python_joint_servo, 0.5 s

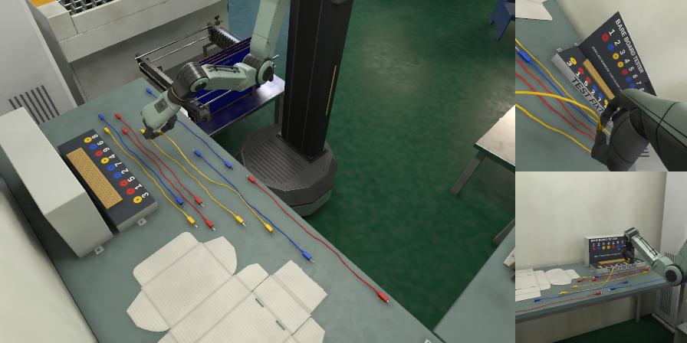R joints -12 18 104 -28 -87 3, 664 14 865, 0 -37 -93, 99 -10 4, 0, tips 23 42 128, 27 69 131, 8 54 75, -14 52 67. Torso joints 595. Base. Camera 999 916 1761, -41 -48 -78, -76 66 0
arm.servo_j([-0.203, 0.308, 1.814, -0.495, -1.511, 0.055])
arm.gripper.move(0.000)
arm.move_thumb(0.023, 0.042, 0.128)
arm.move_index(0.027, 0.069, 0.131)
arm.move_middle(0.008, 0.054, 0.075)
arm.move_ring(-0.014, 0.052, 0.067)
torso.move(0.595)
base.move(0.000, 0.000, 0.000)

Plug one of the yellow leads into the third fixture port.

arm.servo_j([-0.154, 0.470, 1.598, -0.097, -1.371, 0.364])
arm.move_thumb(0.027, 0.069, 0.111)
arm.move_index(0.031, 0.042, 0.110)
arm.move_middle(0.008, 0.054, 0.076)
arm.move_ring(-0.013, 0.052, 0.067)
